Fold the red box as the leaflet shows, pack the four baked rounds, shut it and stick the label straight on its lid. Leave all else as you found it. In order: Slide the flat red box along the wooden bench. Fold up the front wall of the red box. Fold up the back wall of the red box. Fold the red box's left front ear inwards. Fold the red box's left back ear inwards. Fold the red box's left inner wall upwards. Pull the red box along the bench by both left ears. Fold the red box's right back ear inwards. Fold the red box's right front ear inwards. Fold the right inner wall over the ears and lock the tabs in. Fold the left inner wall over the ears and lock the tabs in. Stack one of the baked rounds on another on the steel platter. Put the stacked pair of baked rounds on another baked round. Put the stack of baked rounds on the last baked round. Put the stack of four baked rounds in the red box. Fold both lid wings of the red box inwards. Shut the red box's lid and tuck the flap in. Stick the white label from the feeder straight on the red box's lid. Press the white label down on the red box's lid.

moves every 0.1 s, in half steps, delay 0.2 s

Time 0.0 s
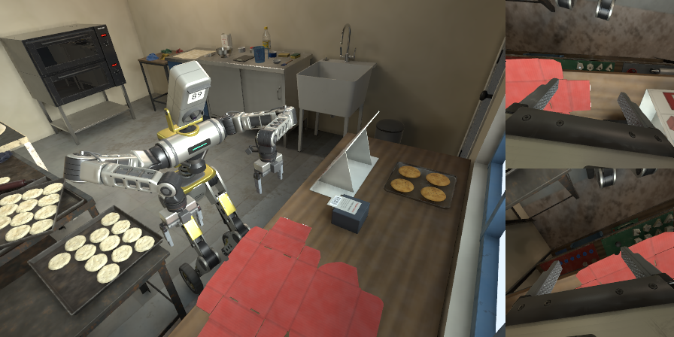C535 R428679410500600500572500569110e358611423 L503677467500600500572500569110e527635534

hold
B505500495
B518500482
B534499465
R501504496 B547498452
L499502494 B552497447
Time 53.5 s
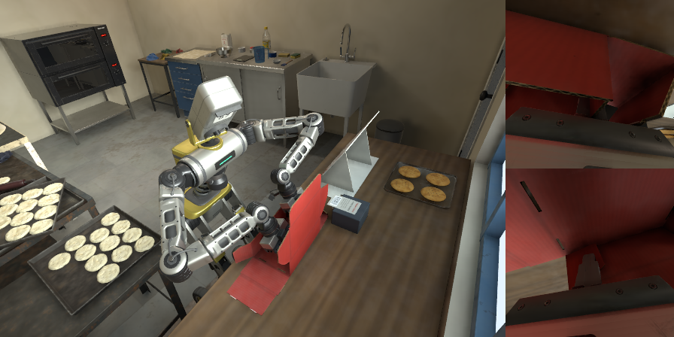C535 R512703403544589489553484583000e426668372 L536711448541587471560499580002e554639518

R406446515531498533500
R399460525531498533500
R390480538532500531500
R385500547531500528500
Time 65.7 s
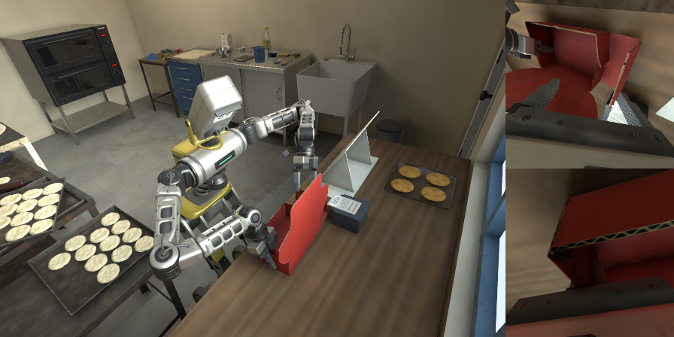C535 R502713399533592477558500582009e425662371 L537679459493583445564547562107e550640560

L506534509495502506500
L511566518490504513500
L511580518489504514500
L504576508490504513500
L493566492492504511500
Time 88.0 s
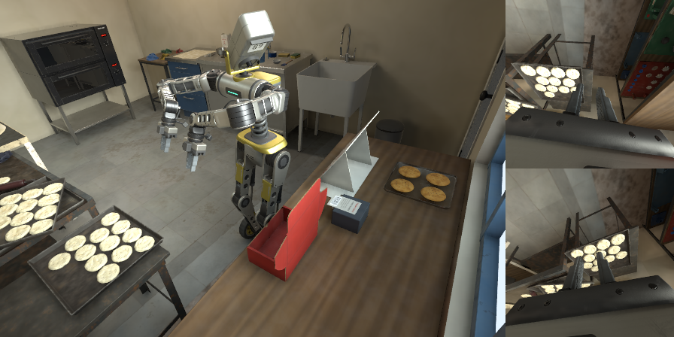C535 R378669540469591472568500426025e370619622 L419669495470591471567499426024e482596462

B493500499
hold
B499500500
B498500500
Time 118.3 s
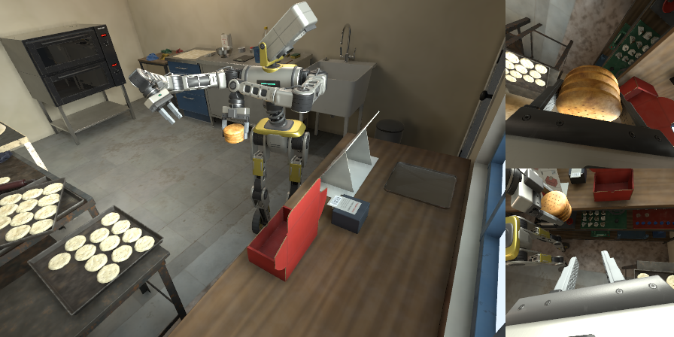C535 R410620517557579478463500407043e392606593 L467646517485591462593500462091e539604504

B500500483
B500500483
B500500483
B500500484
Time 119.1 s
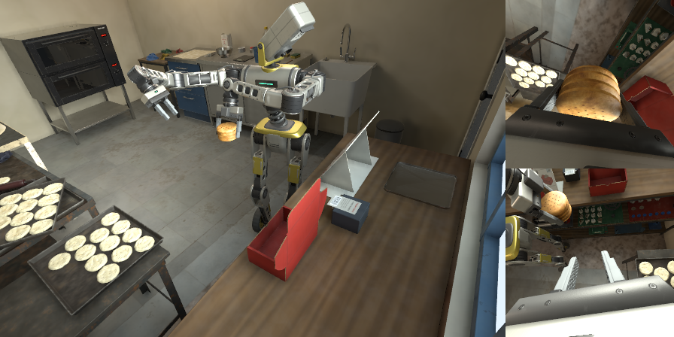C535 R402620528555579472454500411043e392606606 L459646523481591464589500453091e528604502

B500500493
hold
B500500499
B500500498
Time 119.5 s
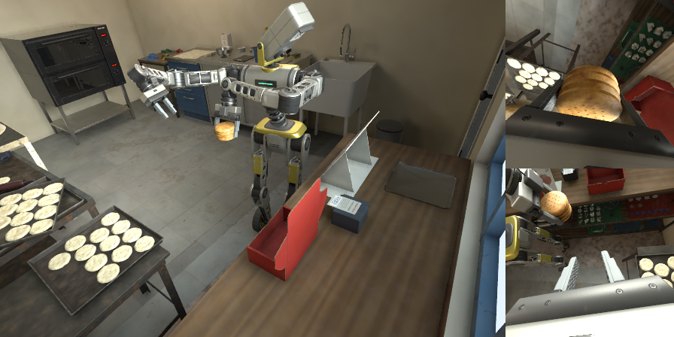C535 R400620530554579471452500412043e392606609 L457646524481591464588500452091e526604502

B500500495
B500500493
B500500491
B500500488
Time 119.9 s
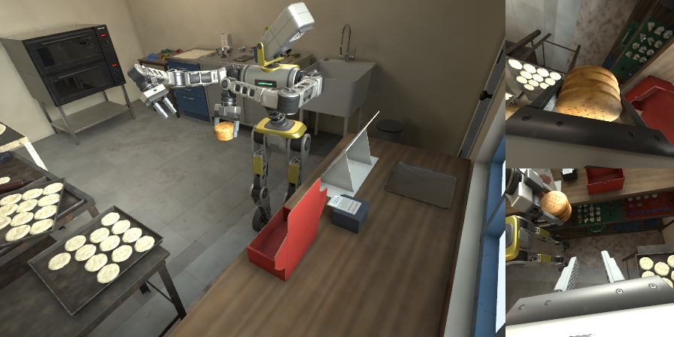C535 R399620532554579470452500413043e392606610 L456646525480591464587500451091e525604502

B500500486
B500500485
B500500484
B500500483
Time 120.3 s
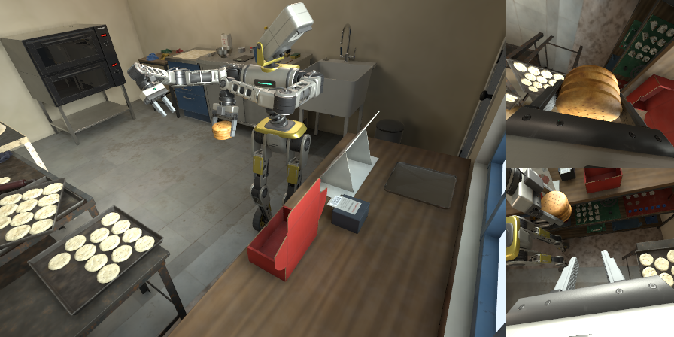C535 R397620536553579469448500414043e392606614 L453646527479591465585500448091e522604502

B500500483
B500500484
B500500485
B500500485
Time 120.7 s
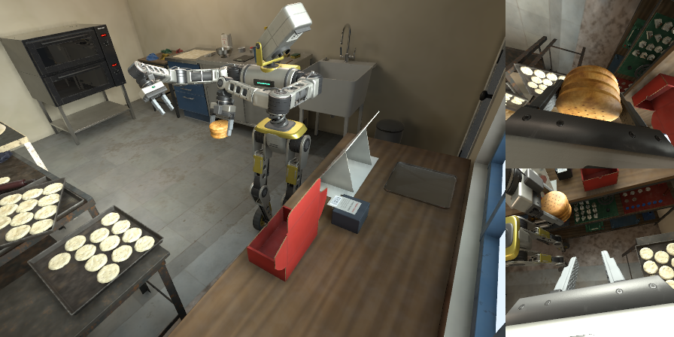C535 R393620542551579466444500417043e393606620 L450646531477591466583500443091e517604502

B500500487
B500500489
B500500492
B500500494
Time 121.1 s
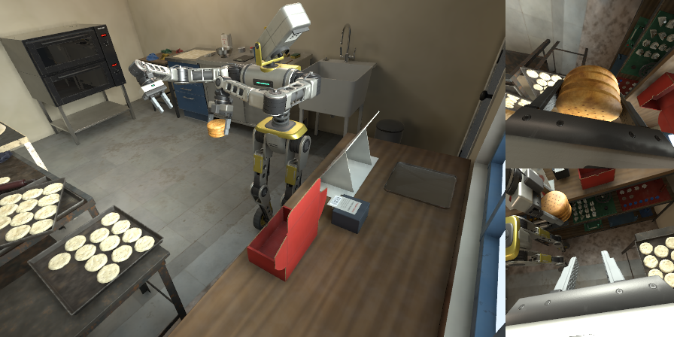C535 R391620548549579464440500420043e394606627 L446646534476591467580500440091e512604502

hold
B500500498
B500500496
B500500492
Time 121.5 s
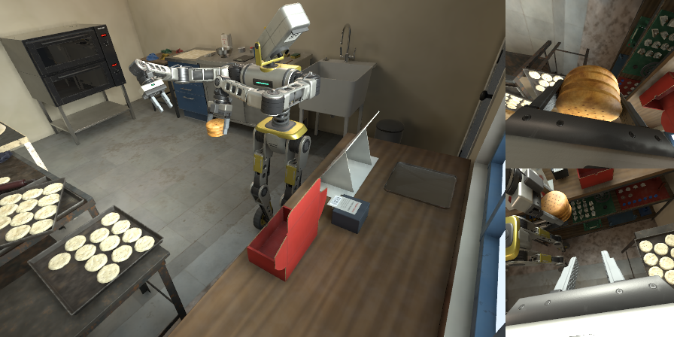C535 R390620550549579463439500420043e394606629 L445646535475591468579500439091e510604502

B500500489
B500500487
B500500485
B500500484
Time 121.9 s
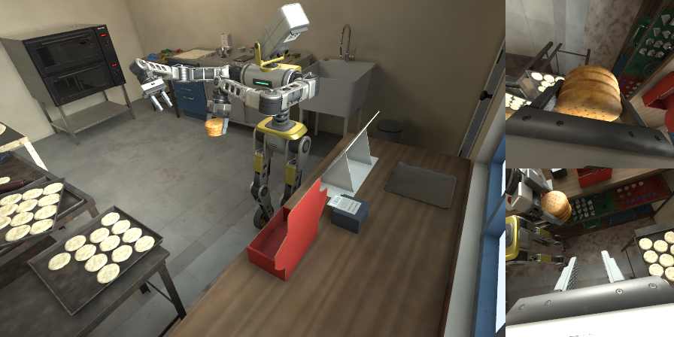C535 R389620553548579462437500422043e395606632 L443646537475591468577500437091e507604503

B500500485
B500500488
B500500491
B500500494
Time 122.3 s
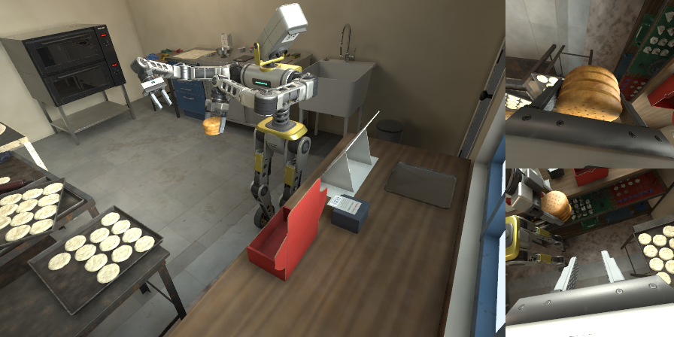C535 R387620559546579460434500425043e396606637 L441646540473591469575500434091e504604503

B502500497
B510500498
B524500495
B539500492
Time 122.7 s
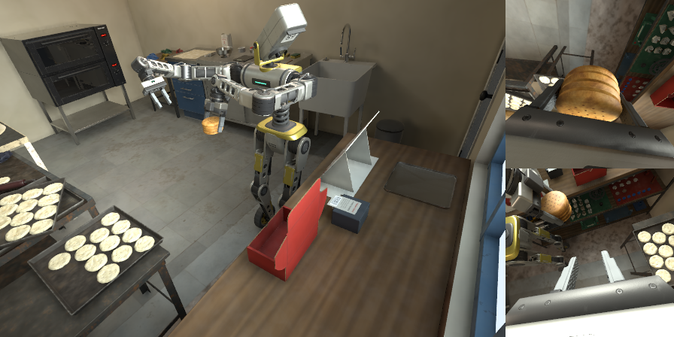C535 R386620561546579459433500426043e396606639 L440646541473591470574500432091e501604503

B551500490
B558499488
B560499487
B557499488
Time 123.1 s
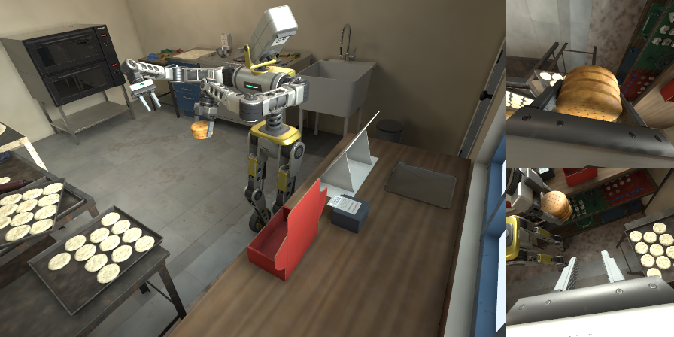C535 R370620549544579458431500428043e383606627 L423646528472591471572500430091e484604488

B549500490
B538500492
B525500495
B511500498
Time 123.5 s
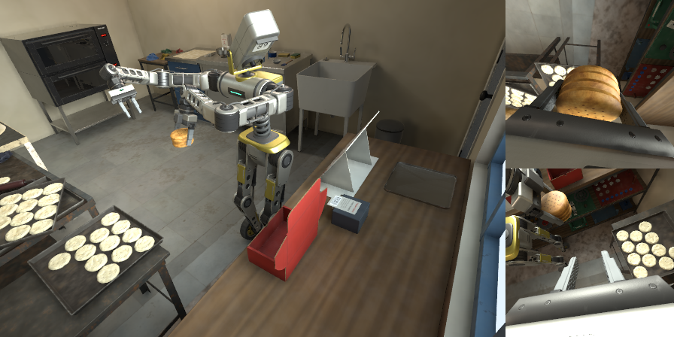C535 R353620538543579457429501430043e369606615 L406647515471592472569500428091e465604474

hold
hold
B500500500
B502500499
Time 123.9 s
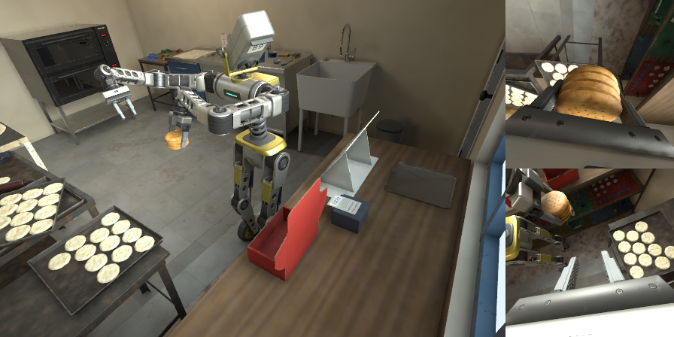C535 R352620537543579456428500430043e367606614 L404646514471591472569500428091e463604472

B504500499
B505500499
B505500499
B505500499
